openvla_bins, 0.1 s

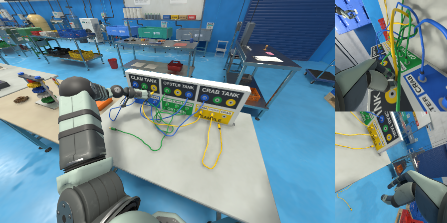R 465 153 267, 20 76 62, 17 -65 74, 11, tips 13 23 104, 13 56 105, 5 36 62, -9 34 55. L -118 -101 728, 37 -14 92, -92 -20 34, 0, tips 10 -30 105, 15 -45 106, 5 -38 53, -8 -37 46. Base. Head 35 41. Camera 1369, 0 -75 -66

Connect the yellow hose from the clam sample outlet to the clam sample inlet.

128 128 128 128 128 128 34 128 128 128 128 128 128 128 128 128 128 128 128 127 126 127 128 128 128 0 128 128 128 128 128 128 128 128 128 128 128 128 128 128 128 128 128
